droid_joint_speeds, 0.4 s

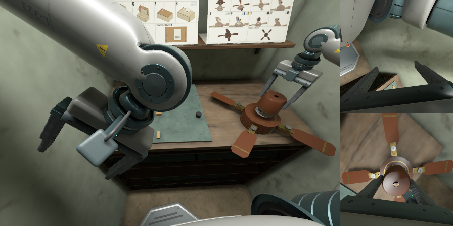R joints 96 84 -83 102 -87 102 89, 475 -587 167, 0 0 -100, -94 -35 0, 94. L joints 130 5 -96 135 -40 102 -80, 276 146 290, 2 71 -70, 30 67 68, 128. Torso joints 708. Base. Camera 133 -19 554, 67 -13 -73, -19 -98 0

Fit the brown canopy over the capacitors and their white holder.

[-0.03, 0.00, -0.01, 0.00, -0.01, -0.04, 0.00, 0.29, 0.00, 0.00, 0.00, 0.00, 0.00, 0.00, 0.00, 0.00, 0.000, 0.000, 0.000, 0.000]
